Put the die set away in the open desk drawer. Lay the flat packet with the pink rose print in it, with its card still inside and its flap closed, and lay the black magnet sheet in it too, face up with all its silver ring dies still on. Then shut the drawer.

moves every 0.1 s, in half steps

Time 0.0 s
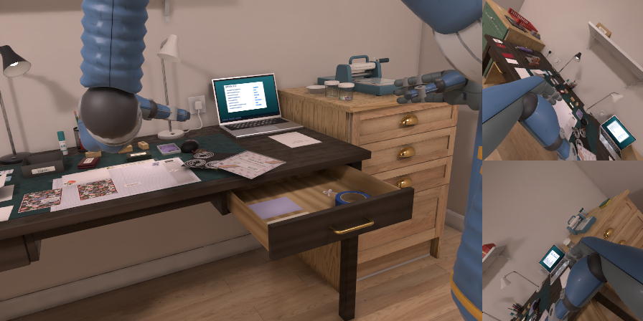C519 R622552547404515522522501597154t526483696i537667699m507668700r478668694e701446504 L442546462537531588593487466154t526517696i537333699m507332700r478331694e484428372

R502498498 L502496498
R502502500 L504500498
R504514500e496520502 L504512498e496522506
R504532500e496538502 L504530500e496540506
R504550498e496556504 L502550500e494558506
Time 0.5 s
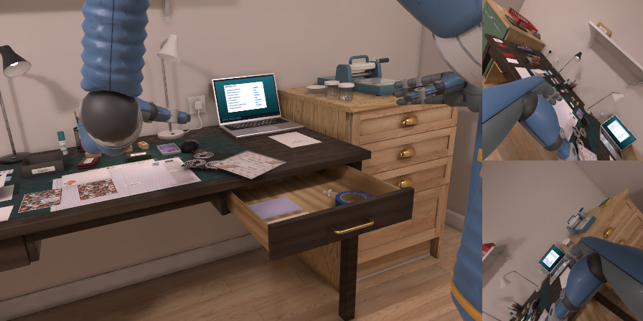C519 R622555547404515522522501597154t526483696i537667699m507668700r478668694e701448504 L442548462537531588593487466154t526517696i537333699m507332700r478331694e484430372

R502560498e494568506 L502558500e490568507
R502558498e496566506 L502558498e490566507
R502554500e496560504 L504552498e494562506
R504550498e496556502 L504548498e496558506
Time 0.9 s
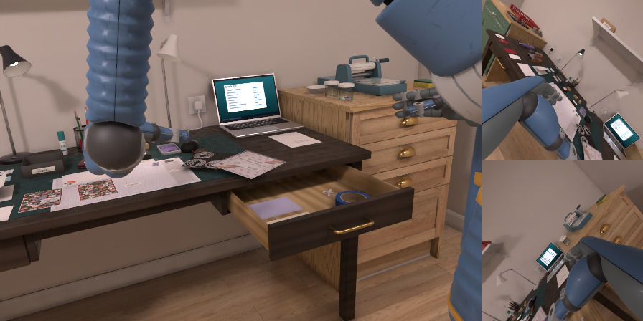C519 R622565547404515522522501597154t526483696i537667699m507668700r478668694e701459505 L442559462537531588593487466154t526517696i537333699m507332700r478331694e483441372

R504548498e496554500 L504546498e498556506
R504550498e496554502 L502548500e498558508
R502548500e496552500 L502546500e498556506
R502538500e498544496 L502536500e504548506
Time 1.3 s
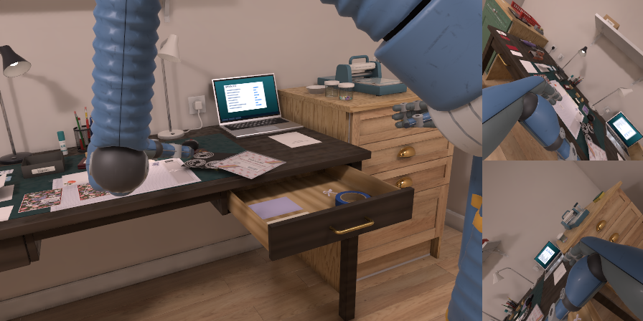C519 R622574547404515522522501597154t526483696i537667699m507668700r478668694e701468505 L442568462537531588593487466154t526517696i537333699m507332700r478331694e483450372

R502522500e498528494 L502520498e506532504
hold
hold
R502498498
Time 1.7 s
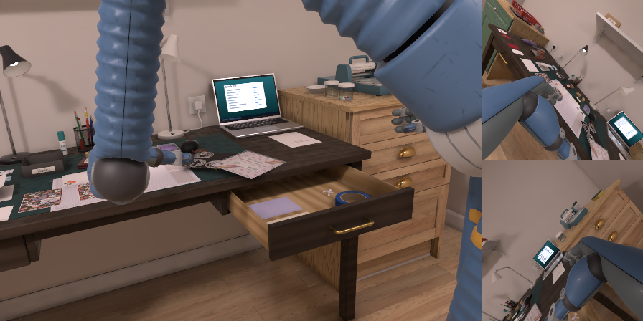C519 R622577547404515522522501597154t526483696i537667699m507668700r478668694e702471504 L442571462537531588593487466154t526517696i537333699m507332700r478331694e484453372

hold
hold
hold
Lt500503499i500496498m500498499
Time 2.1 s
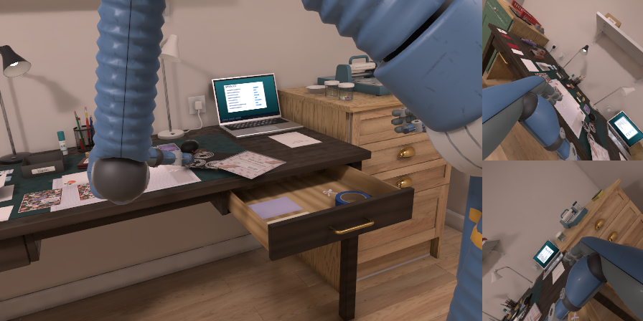C519 R622577547404515522522501597154t526483696i537667699m507668700r478668694e701471504 L442571462537531588593487466154t526517696i537333698m507332700r478331694e484453372

Lt499513494i500487493m500490494r500495497
Lt498523487i500473482m500481487r500487492
Lt503528481i500470478m500478484r500475481
Lt498522482i500478479m500480483r500473478
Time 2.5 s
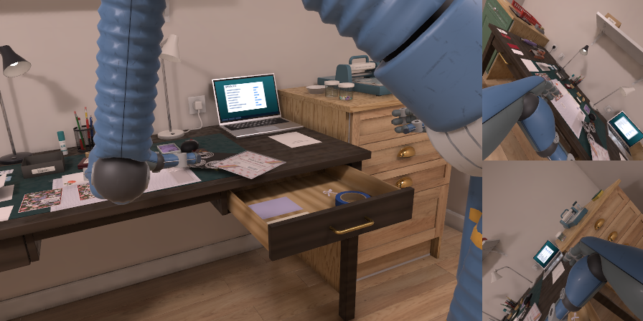C519 R622577547404515522522501597154t526483696i537667699m507668700r478668694e701471504 L442571462537531588593487466154t527545681i537307681m507311685r478313680e484453372

Lt500511488m500489489
Lt499503495i500495494m500491491r500491492
Lt501501498r500497497
L504496500t500497501i500504504m500501503r500503503
